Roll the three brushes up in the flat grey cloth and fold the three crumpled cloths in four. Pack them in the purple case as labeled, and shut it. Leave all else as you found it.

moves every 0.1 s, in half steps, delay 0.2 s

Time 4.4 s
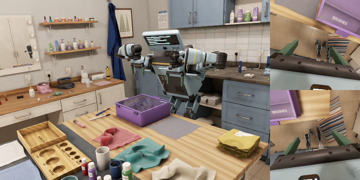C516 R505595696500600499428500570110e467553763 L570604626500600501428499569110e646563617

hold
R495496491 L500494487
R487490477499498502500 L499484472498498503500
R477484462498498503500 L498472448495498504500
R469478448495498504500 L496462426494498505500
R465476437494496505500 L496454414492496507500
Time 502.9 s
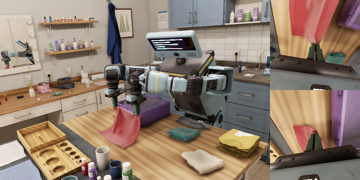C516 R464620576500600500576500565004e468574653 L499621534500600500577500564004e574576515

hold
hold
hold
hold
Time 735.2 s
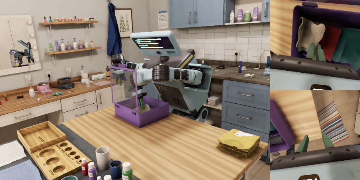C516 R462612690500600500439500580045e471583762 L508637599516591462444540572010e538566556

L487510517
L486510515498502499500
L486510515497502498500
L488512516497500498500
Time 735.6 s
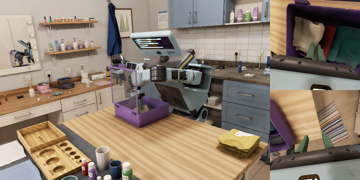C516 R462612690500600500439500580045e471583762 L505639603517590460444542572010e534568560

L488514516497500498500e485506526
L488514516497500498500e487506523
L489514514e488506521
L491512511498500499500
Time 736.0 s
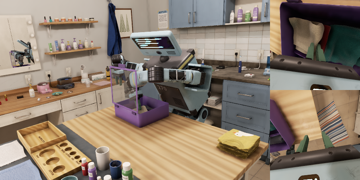C516 R462612690500600500439500580045e471583762 L502641606519589458445545571010e531570565

L492506507498500499500
L496504505498500499500
hold
hold
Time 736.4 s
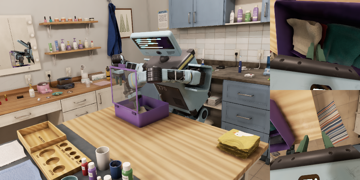C516 R462612690500600500439500580045e471583762 L500644608519588457445546570010e529571569

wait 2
L496502502
L494504505
L494506508
L495506506
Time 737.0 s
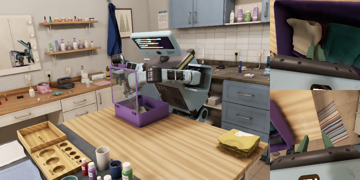C516 R462612690500600500439500580045e471583762 L500644609519588457446546570010e529571570

L496504505
hold
hold
hold
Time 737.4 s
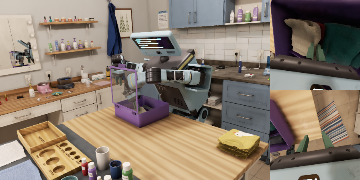C516 R462612690500600500439500580045e471583762 L499645610520588457446546570010e528572571

L500500500500500500522
hold
L502500501502502501500
hold
L500500500500500500500
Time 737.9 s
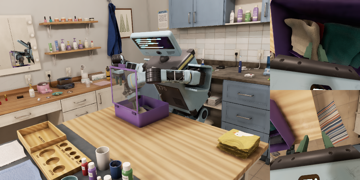C516 R462612690500600500439500580045e471583762 L499645610520588457446546570027e528572572

hold
hold
hold
L498494503502500501500
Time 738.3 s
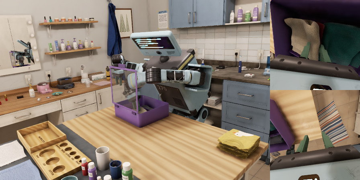C516 R462612690500600500439500580045e471583762 L499645610519588457446546570032e528572571

L495486509503500502500
L493476512505500504500
L493470515505500504500
L496466512506500505500
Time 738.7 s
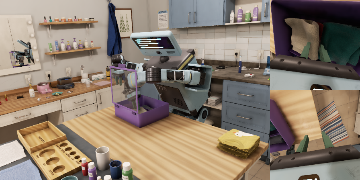C516 R462612690500600500439500580045e471583762 L498643611518589459445544571032e528572571

L500466510509500507504
L506468502511500509500
L511468496511500509500
L513468493511500509500
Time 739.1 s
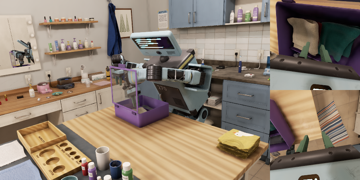C516 R462613690500600500439500580045e471583762 L498635614513593465443536574036e530567568

L513470493513500510504
L515470491513500510500
L517472488511500509500e529482462
L520474487511500506500e530482465
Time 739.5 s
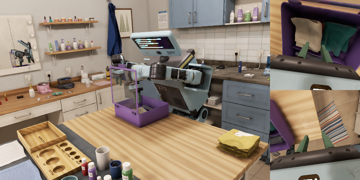C516 R462613690500600500439500580045e471583762 L501629612507596472441526576040e534565562

L521476486512498504500
L523480483510498503500
L523482480509500502504
L523482480510500503500
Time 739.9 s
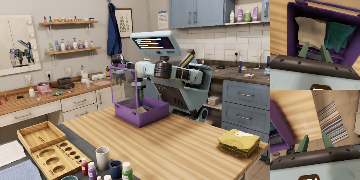C516 R462613690500600500439500580045e471583762 L505623609503598481440517578040e541562554

L524482478510500503505
L526484480510500503500
L525484481509500502500
L519486485506500502500
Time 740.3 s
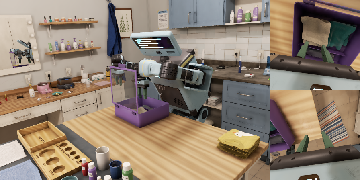C516 R462612690500600500439500580045e471583762 L510619605500599488439510579045e548561546

L513490487504498501500
L508496493
L501498498502500501500
L500500500
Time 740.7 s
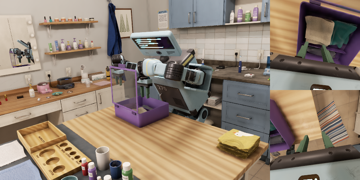C516 R462612690500600500439500580045e471583762 L514617601499600493439505579045e554562540

L500500500
hold
hold
R505502491500500500497 L510498490501500498500
R512502479502500501492 L523496477
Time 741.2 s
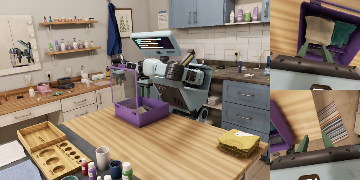C516 R462612690500600500439500580045e471583762 L514617601499600493439505579045e555562539

R517502465 L539494462503500500500
R521504456502500501494 L550494452503500500500e566500457
R525504451502500501500 L553492448504500498500
R524504453502498501495 L553492448504500498500
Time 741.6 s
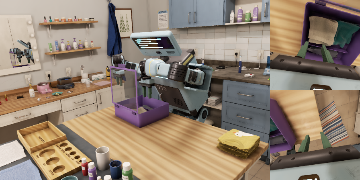C516 R464613686500600501439499580037e468581759 L518616597499600494439504579045e560563535

R522504452502498501500 L553492448504502498500
R522506452502500501495 L552492449
R522506452500500503500 L554492450503500500500
R522508452502500504495e472472441 L554492450504500498500
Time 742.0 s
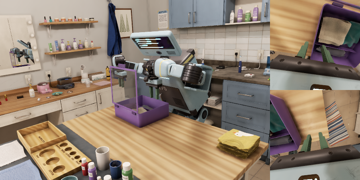C516 R469614675499600503439497579026e460577749 L530614586500600497439502579045e577564526

R522510449503500502500 L556492450
R519512449505500504496 L555494452
R518516448505500504500 L557496453
R518518448505500504497 L558496454e588514500
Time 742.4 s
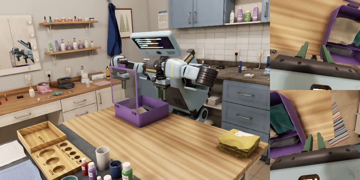C516 R474616665496600504439494579016e453571735 L542612575500600500440500580045e595568520

R519518446505500504500 L558494454e593514504
R519518446505498504500 L558494454
R518520448505498504500 L558496454
R516522449504500505491 L556496457
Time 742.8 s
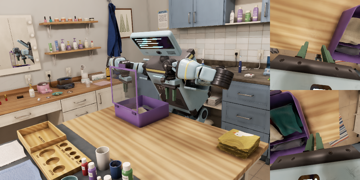C516 R478619653494599509439489579009e448568718 L554611565500600500440500580045e615572520

R513530457505500504500e497498435 L552496459
R510538465505500504500 L549496462
R507548475 L543496467
R501556483502500501500 L536498473
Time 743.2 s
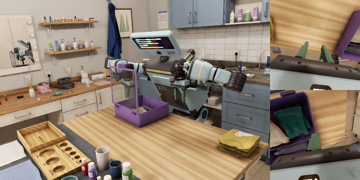C516 R481625642490599513439484578000e447568702 L566610555500600500440500580045e633577523

R497564490502500501500 L531500476
R495570496500500503500 L527500478
R496558499500500503500e497526490 L522500482
R497540500502500501500 L517500488
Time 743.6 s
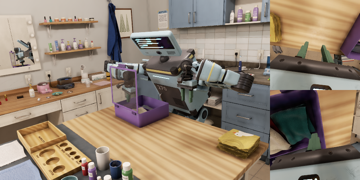C516 R482638638489598515440481578000e446576694 L575610548500600500440500580045e646582529

R499522502
hold
hold
hold
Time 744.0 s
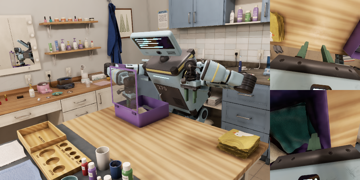C516 R481646638488598516440480577000e446578693 L578610546500600500440500580045e649583531

hold
R500512500
R500526500
R500532500
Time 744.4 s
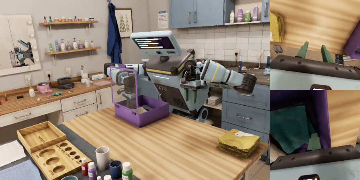C516 R481646638488598516440480577000e446578693 L578610546500600500440500580045e648583530

R500530500
R500518503
hold
R500500500
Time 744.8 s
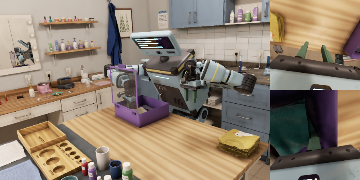C516 R481653638488598516440480577000e445582692 L578610546500600500440500580045e648583530

hold
hold
R500502500
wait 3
R500502500
hold
hold
R502502501
R503502502
R506502505
R509502505
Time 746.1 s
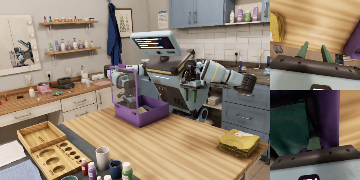C516 R481653638488598516440480577000e445582692 L578610546500600500440500580045e648583530

R509502505
R509502505
R509502505
R510502503
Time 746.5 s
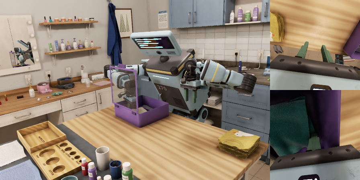C516 R483653639488598516440480578000e445582692 L578610546500600500440500580045e648583530

R510504503
R509504505
R509502505
R511502506
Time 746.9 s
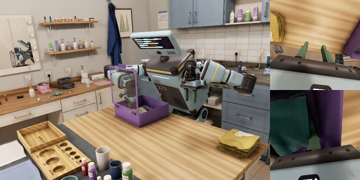C516 R484653640488598516440480578000e445583691 L578610546500600500440500580045e648583530

R512502504
hold
R503504502
hold
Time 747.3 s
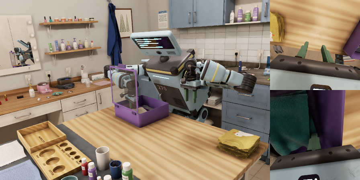C516 R486653640487598515440480578000e445583691 L578610546500600500440500580045e648583530

hold
R499492502
R498484503
R496472502
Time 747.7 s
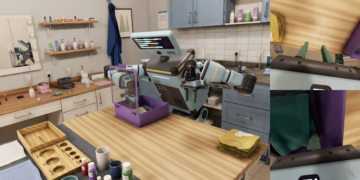C516 R486653641488598515440480578000e445583691 L578610546500600500440500580045e648583530

R494462501498500499500
R495458496497500498500
R496458492497500498500
R496458489495500496500
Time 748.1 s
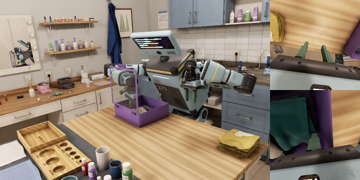C516 R486647641488598515440481578000e445580693 L578610546500600500440500580045e648583530

R496458489496500495500
R497458490495500496500
R499458489497500498500e502474507
R499458489497500498500e505472504
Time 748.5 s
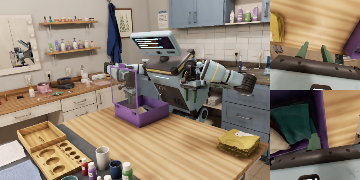C516 R485637639491599512439485578000e446576695 L578610546500600500440500580045e648583530

R497460488495500496500
R497468490
R499478494497500498500
R500488497
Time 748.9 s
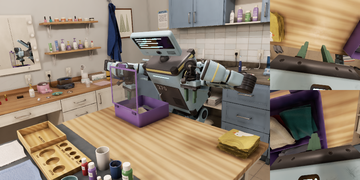C516 R484629636493599509439489579000e446571697 L578610546500600500440500580045e648583530

hold
hold
R500500500
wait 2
R506508502502500501500
R512518504
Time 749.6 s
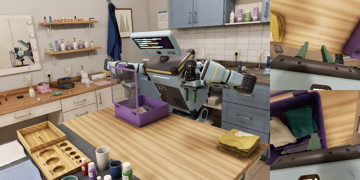C516 R484626636494600508439490579000e446570697 L578610546500600500440500580045e648583530

R518528506503500502500
R522534507505500504500
R527538508505500504500
R525540510505500504500
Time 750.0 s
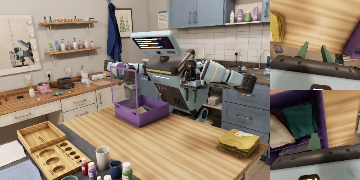C516 R487631637493599509439488578000e446571695 L578610546500600500440500580045e648583530

R523540510505500504500e503514470
R521540509505500504500e503510470
R518542506505500504500
R514544505
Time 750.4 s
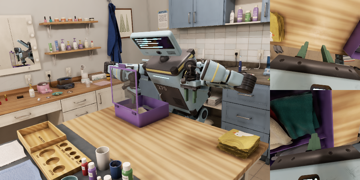C516 R493640639489598514440483578000e447575687 L578610546500600500440500580045e648583530

R509544505
R506544505502500501500
R505538504
R504526501
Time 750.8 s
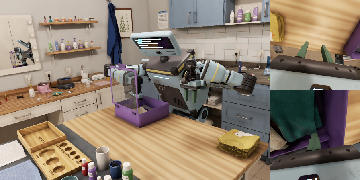C516 R495650640488598515440480578000e447581684 L578610546500600500440500580045e648583530

R502514501
R500504500
hold
hold
